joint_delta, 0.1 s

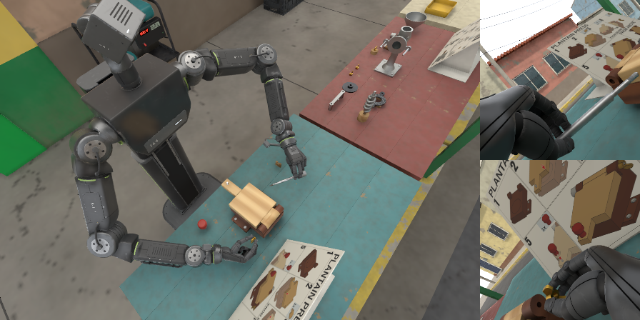R joints 24 38 -47 86 137 -13 5, 558 -80 70, 12 99 -2, 96 -12 -26, 7, tips 13 28 105, 20 47 105, 5 48 105, -9 36 47, -18 35 42. L joints 57 67 -90 105 119 13 -45, 545 215 84, 48 -34 -81, -70 41 -58, 5, tips 13 -29 104, 19 -46 105, 4 -46 105, -9 -35 47, -18 -35 43. Torso joints 779. Base. Camera 721 -224 923, -40 37 -84, 77 63 -9

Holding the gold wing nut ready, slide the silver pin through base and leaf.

R500500500500500500500493t502510497i498494498m499495498r500499500l500500500 L616439353537843746254495t500486495i498507497m501508496r500500500l500500500 B500500500
